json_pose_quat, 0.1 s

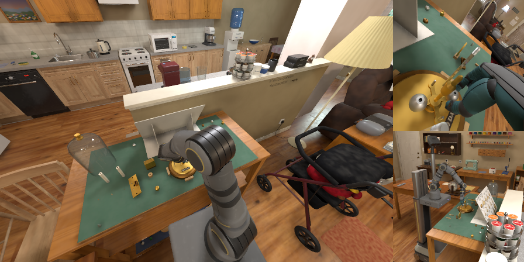R 433 20 85, 18 2 -98, 5 -100 -1, 12, tips 12 23 104, 13 55 105, 6 38 52. Base. Camera 17 129 709, 68 -27 -68, -37 -93 0
{"arm": {"position": [0.433, 0.020, 0.085], "rotation": [0.009, -0.996, -0.027, -0.089], "gripper": 0.012, "thumb": [0.012, 0.023, 0.104], "index": [0.013, 0.055, 0.105], "middle": [0.006, 0.038, 0.052]}, "base": [0.000, 0.000, 0.000]}

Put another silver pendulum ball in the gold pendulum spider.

{"arm": {"position": [0.433, 0.019, 0.103], "gripper": 0.014, "thumb": [0.012, 0.021, 0.104], "index": [0.013, 0.057, 0.105], "middle": [0.006, 0.038, 0.053]}}
